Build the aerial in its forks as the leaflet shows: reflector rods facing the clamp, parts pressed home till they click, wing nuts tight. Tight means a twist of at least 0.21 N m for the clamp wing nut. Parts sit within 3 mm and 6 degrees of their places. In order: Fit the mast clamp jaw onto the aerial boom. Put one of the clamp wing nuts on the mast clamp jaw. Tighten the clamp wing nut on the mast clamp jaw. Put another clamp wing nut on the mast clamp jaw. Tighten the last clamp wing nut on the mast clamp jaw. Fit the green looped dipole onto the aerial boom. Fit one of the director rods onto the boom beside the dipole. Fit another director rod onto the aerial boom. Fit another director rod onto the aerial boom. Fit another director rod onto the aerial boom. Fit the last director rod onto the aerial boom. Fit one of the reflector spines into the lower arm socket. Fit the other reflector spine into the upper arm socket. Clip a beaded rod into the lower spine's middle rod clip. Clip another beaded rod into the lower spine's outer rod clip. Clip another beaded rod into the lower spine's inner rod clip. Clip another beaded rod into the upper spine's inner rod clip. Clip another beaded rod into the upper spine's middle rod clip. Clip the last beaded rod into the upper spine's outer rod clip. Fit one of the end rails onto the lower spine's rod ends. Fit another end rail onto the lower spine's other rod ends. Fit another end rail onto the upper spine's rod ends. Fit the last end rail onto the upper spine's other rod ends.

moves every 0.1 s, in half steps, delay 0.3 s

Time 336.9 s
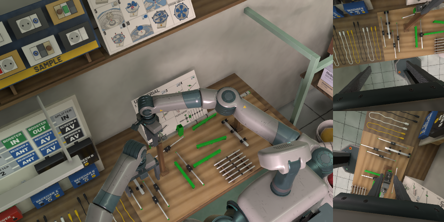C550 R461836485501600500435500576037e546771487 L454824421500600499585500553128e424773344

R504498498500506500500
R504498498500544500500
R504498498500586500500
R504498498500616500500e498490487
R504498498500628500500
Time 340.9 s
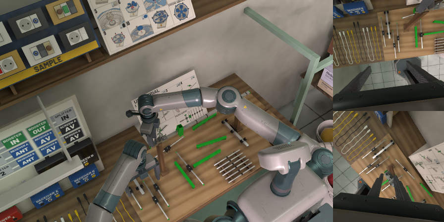C550 R461835485500600500504500600037e547769487 L454824421500600499585500553128e424773344

R504504498500446500500
R504502498500464500500
R504498498500480500500
hold
hold
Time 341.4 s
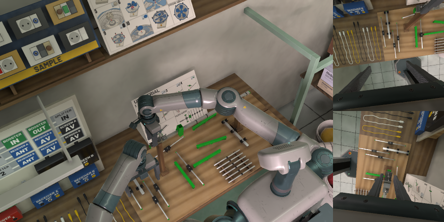C550 R461836485501600500440500580037e546771487 L454824421500600499585500553128e424773344

R504498500500500500463
hold
hold
hold
R505498497501504502500
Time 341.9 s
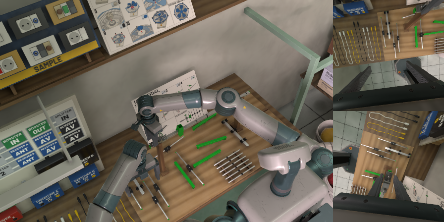C550 R461836485501600500435500576025e546771487 L454824421500600499585500553128e424773344

R505498497501532502500e497492495
R504498498500562500500
R504498500498586501500
R504498500500594500500
R504498500500596500500
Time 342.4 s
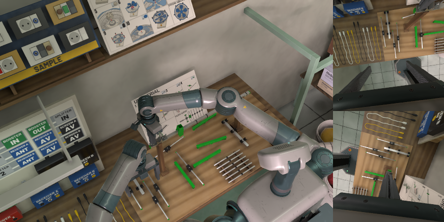C550 R461836485500600501442500581002e547770487 L454824421500600499585500553128e424773344

R504498500500596500500
R504498500500598500500
R504498500500490500500
hold
hold
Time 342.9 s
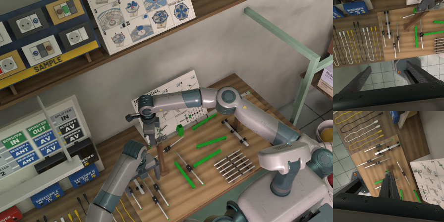C550 R461836485500600499506501600002e547768487 L454824421500600499585500553128e424773344

hold
hold
R504498500500504500500
R504498500500510500500
R504498500500510500500
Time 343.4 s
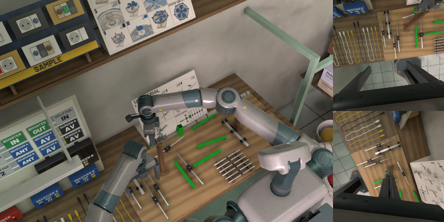C550 R461836485501600499496501600002e547769487 L454824421500600500585500553128e424773344

hold
hold
hold
R504498500500502500520
R506498499500500500500
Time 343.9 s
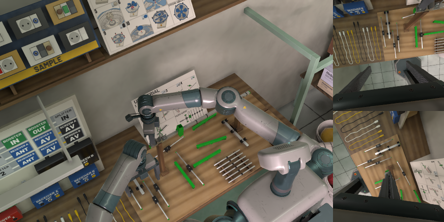C550 R461836485501600499499501600002e546769487 L454824421500600499585500553128e424773344

R505496497500498500500
R505494497500496500500
R506482499
R513470500500500500500
R537454506500504500500
R563446513500510500500
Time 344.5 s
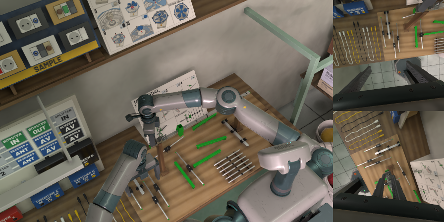C550 R461835485501600499498501600022e547768487 L454824421500600499585500553128e424773344

R592446527501514502500
R613456537499518503500
R625472544498518501500
R630486548497518499500e616472578
R630498553497518499500
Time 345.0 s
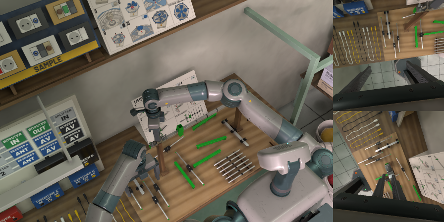C550 R472826488500600500503500600022e560759497 L454824421501600500585500553128e424773344

R629508556497520499500
R627518556497520499500
R628524558497520499500
R626528557497520499500
R626532557497520499500
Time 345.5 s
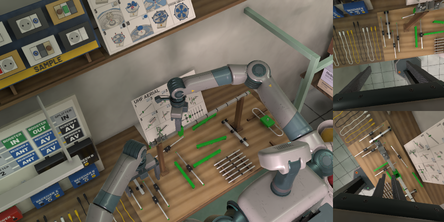C550 R495824497499600499515501599022e581755510 L454824421501600500585500553128e424773344

R625536556499520498500e616518538
R624538554499520498500e616518531
R623540552500520500500e616524526
R623542552500518500500e616530522
R623546552497520499500e615530515
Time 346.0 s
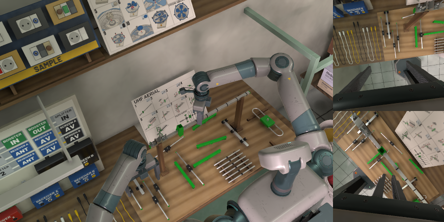C550 R522831510499600498530502595022e607758521 L454824421500600500585500553128e424773343

R621548553497520499500e613534510
R620548551499520498500
R621550548500520500500
R621552548502522499500
R621556548500522500540
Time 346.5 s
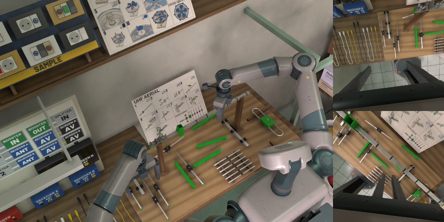C550 R547840521498600497543503590022e633763525 L454824421500600500585500553128e424773343

R618558548501522497540e600540485
R617560549501522497540e596540481
R614562548501522497513e588538478
R613566546502524499500e584544475
R611570547502524499500e579542474
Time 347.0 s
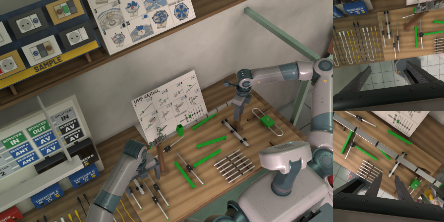C550 R573852532498600498557503582061e658772524 L454824421500600500585500553128e424773343

R607574547502524499500
R603576549502522499500
R598580551502522499500
R592586554504522498500
R586590555503522496500
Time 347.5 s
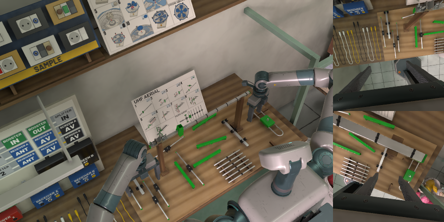C550 R598868543498600498571502570074e680783517 L454824421500600500585500553128e424773343

R576592558503520496500
R565590557504516498500e497530504
R549574549502514499500
R535552534
R518528518502506499500
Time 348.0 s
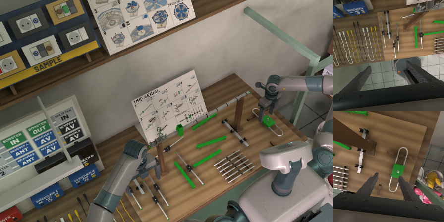C550 R615885554499600499581501559074e686790514 L454824421500600500585500553128e424773344

hold
hold
hold
hold
hold
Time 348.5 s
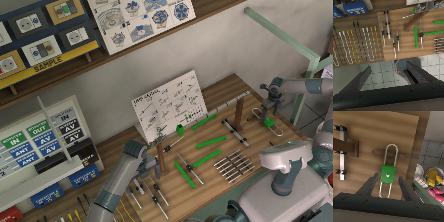C550 R623896561500600500585500553074e685794515 L454824421500600499585500553128e424773343

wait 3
R499498498
hold
hold
R496508497
R495520498501500502500
R495536498
R496544497501502502500
R499542498
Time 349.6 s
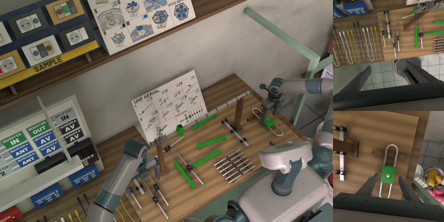C550 R622897561500600500585500553074e685794515 L454824421500600499585500553128e424773344

R499532498
R500518500
hold
R501502497
R501500497500500500460
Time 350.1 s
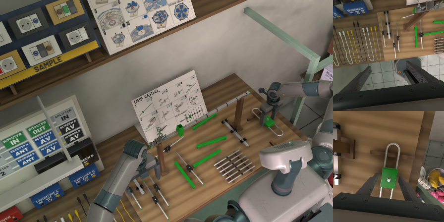C550 R621905561499600500585500552074e683797516 L454824421500600499585500553128e424773344

R501498497500500500460
R501498497500500500460
R501498497500500500490
R501496497500500500490
R501496497500500500490
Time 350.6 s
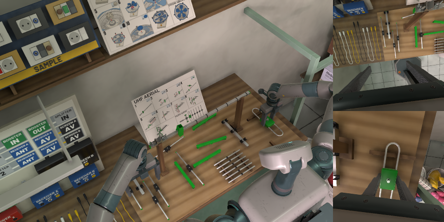C550 R621906561499600500585500552053e682798517 L454824421500600499585500553128e424773343

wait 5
R500488500
R501474497
R501452488
R501434475e522472486 Le500500504
R495422451502500499500
R490418427503500501500
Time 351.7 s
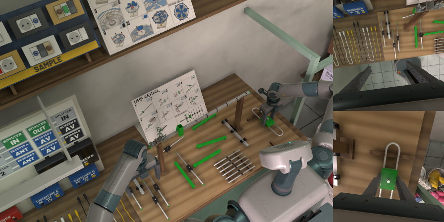C550 R621904561499600500585500552053e684796516 L454824421500600499585500553128e424773343

R481418409
R469418404503500501500
R454416405503500501500
R443414410503500501500
R437410415503500501500e477462512
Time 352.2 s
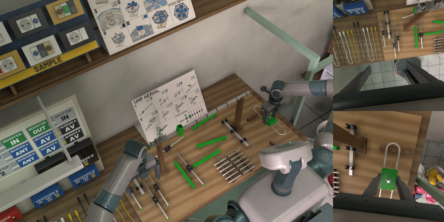C550 R620890550499600502585500552053e691792511 L454824421500600499585500553128e424773343

R432408420504500503500e466458517
R430406423
R427404427503500501500
R424406431
R419410433502498499500
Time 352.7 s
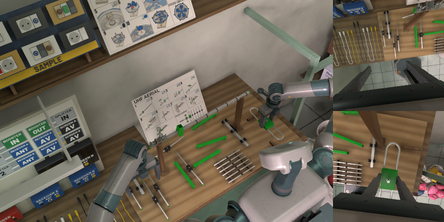C550 R608872532498600506585499552053e691786511 L454824421500600499585500553128e424774344

R410416438e406434536
R405422441e392430535
R394430446e377428531
R387440454497500499500
R379450465
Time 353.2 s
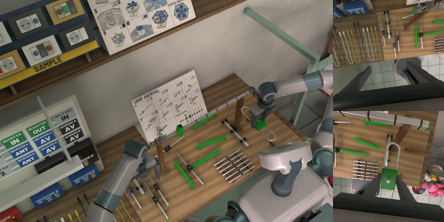C550 R591852518498600508585498553053e677774517 L454824421500600499585500553128e424773344

R375458474496500497500
R371464485495500498500
R369466495e364472506
R370468505496500500500e372478500
R372468513496500502500
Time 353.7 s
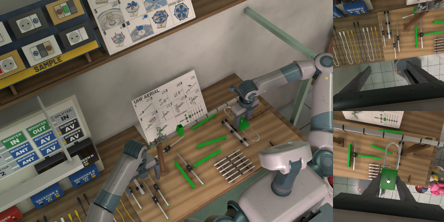C550 R567840509500600507585497553053e650761523 L454824421500600499585500553128e424773344

R372474522496500502500
R373480528496500502500
R376492534
R386500536497500504500
R410506530
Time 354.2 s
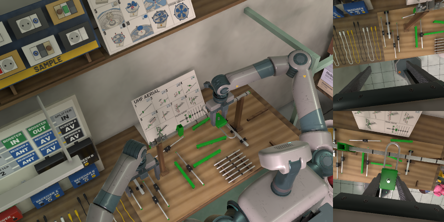C550 R539833511501600503585498553053e622757523 L454824421500600499585500553128e424773343

R438506523
R469504514
hold
hold
hold
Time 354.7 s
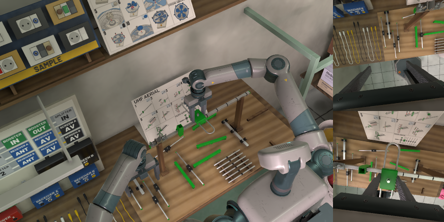C550 R516833517500600500585500553053e601760521 L454824421500600499585500553128e424773343

hold
hold
hold
hold
hold
hold
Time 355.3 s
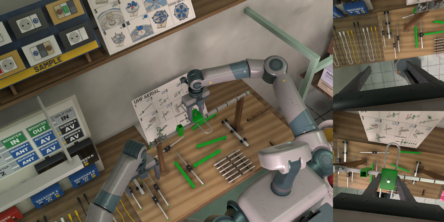C550 R514834518500600501585500553053e600761521 L454824421500600499585500553128e424773343

R506498499
R507500501
hold
R504498500
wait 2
R504500500
R505506502501498502500
R506512504
R505516502
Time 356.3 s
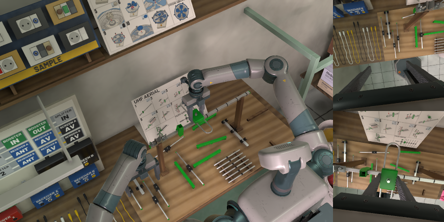C550 R514834518500600501585500553053e600761521 L454824421500600499585500553128e424773343

R504516500
R504516498
R504514498
R504514498
R504516498
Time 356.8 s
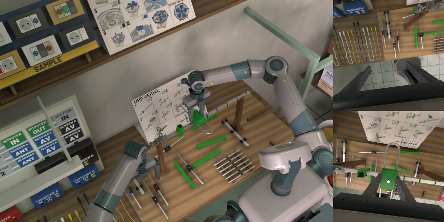C550 R515837519499600501585500553053e601762521 L454824421500600499585500553128e424773343

R502516499
R504516500
R504522500
R504524500
R504526500
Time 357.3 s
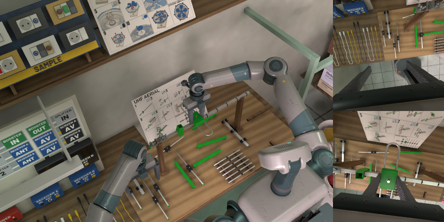C550 R515839519499600501585500553053e601764522 L454824421500600500585500553128e424773343

R504526500
hold
hold
R504522500 L503512510
R504516500 L505528518
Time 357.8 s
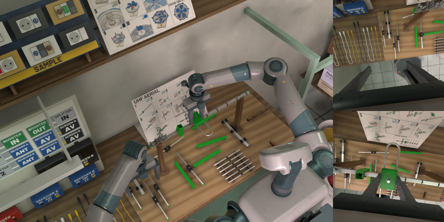C550 R515840519499600501585500553053e600764522 L454824420500600500585500553128e424773344

R504508500 L507554532
R504502500501498502517 L509576545
R504500498 L510596555
R502498499 L512606559
R503490496 L513610561503502501500
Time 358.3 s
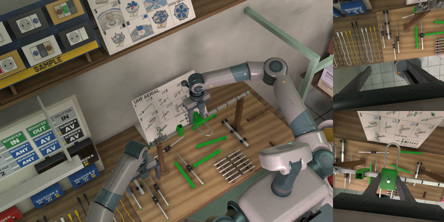C550 R515840519499600501584500553053e600764522 L454830424500600499585500553128e423774346

R503486496 L515610560e494530568
R504472498 L513610561
R506456499 L511612562
R513440498 L512612563
R525436496 L512612563503502501460
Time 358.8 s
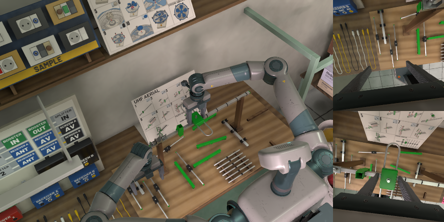C550 R515839519498600502584501554070e601764522 L457853437500600499585500552128e421781359

R555450494502500499500 L512612563503502501460
R586470492 L512612563503502501460e510552582
R615498493e557490511 L513608561501500502460e513550579
R629518493499500498500e559498510 L513600556501500502460e515550573
R636532494e622518519 L509580545503500501484e513544556
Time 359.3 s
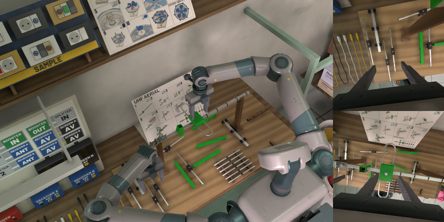C550 R520828518498600502584500554070e605758521 L458877450500600499586500552084e421790375

R639538495e632530516 L505558531
R639540495e636536512 L502530517
R639542495e627536503
R634542495497500499500e626540497
R632546496e622542489
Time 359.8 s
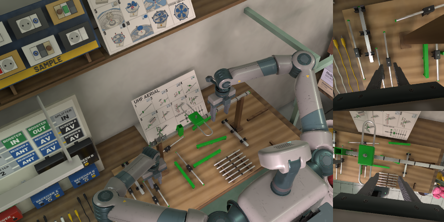C550 R546833517499600503584500554070e629759524 L460896460500600499586500551037e424799388

R631548497 L502498499
R631550497
R631552497 L502498499
R629554497499502498500
R622556497
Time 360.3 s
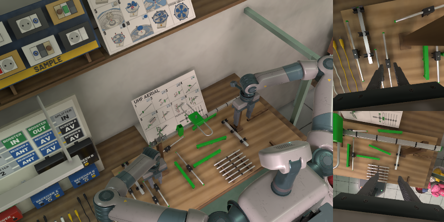C550 R575843517498600502584500554070e658767523 L460897461500600500586500551037e424800389

R613558497498502496500
R588550496e575536462
R563536495499500498500
R533520494
R514508497
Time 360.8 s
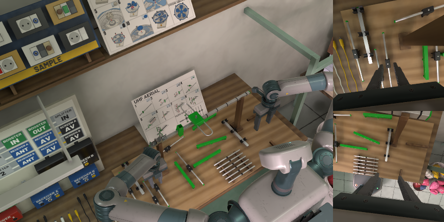C550 R601855516499600501584500554070e684779514 L460896461500600500586500551037e424800389

hold
hold
hold
hold
hold
R498498496
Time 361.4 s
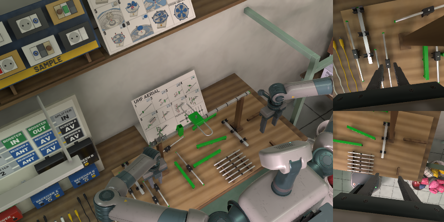C550 R607859516499600501584500554070e691783510 L460897461500600500586500551037e424800389

R496498496
hold
hold
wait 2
L498510496
L498522496
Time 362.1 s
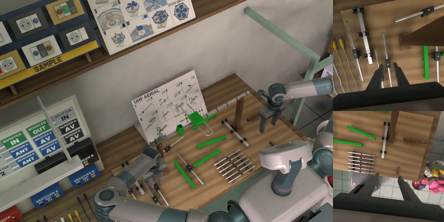C550 R606859516500600501584500554070e691782510 L460897461500600500586500551037e424800389

L498538496
L499544498
L501542497
L501534497
L501520497
hold
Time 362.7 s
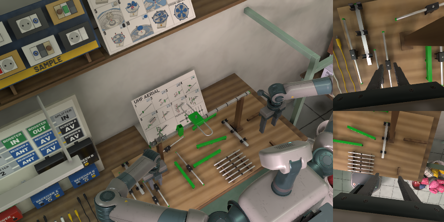C550 R606859516499600501584500554070e691782510 L460903461500600500586500551037e425805390

hold
L499498498500500500463
hold
hold
hold
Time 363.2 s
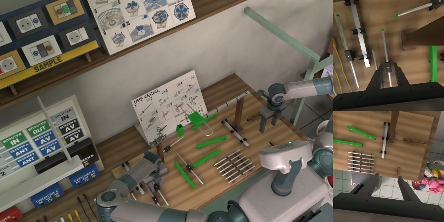C550 R606859516499600501584500554070e691782510 L460907461500600500586500551037e425806390

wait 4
L501488497
L503474496
L511452495
L525434487497502499500e496466497
L550424475e498460501
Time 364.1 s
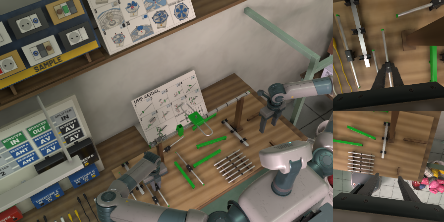C550 R606859516500600501584500554070e691782510 L460906461500600500586500551019e425806390

Re495500503 L574420465495504498500e500456509
L594422459494504496500e503458519
L607424459494506496500
L612422465496506496500
L617422470496506496500
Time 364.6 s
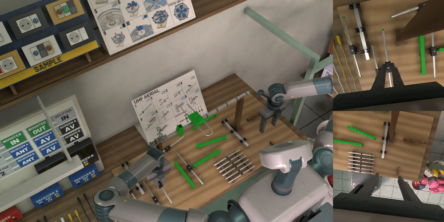C550 R606859516500600501584500554070e691782510 L469892457500600499587500550019e425797390

L617420479498506496500
L616418486498506496500
L615416493501506497500
L613414497501506497500e543442581
L610412500501506497500e551434582
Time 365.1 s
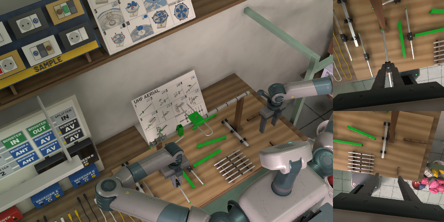C550 R606859516500600501584500554070e691782510 L490877451502600497588500547019e427791398

L609408503501506497500
L606406507502504499500
L604406510504504498500
L602406515
L601408523501504497500
